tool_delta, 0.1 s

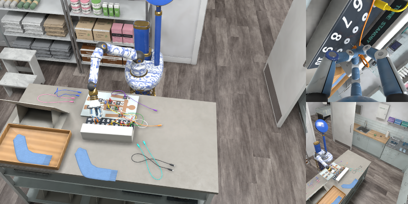R -400 1697 1260, 15 69 -71, 11 -72 -68, 0, tips 0 -5 142, 10 1 144, -10 1 144. Base. Camera 1796, 1 76 65, 100 -1 0

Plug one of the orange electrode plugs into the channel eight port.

R500499500501500500517t500514490i472489479m528489479 B500500500
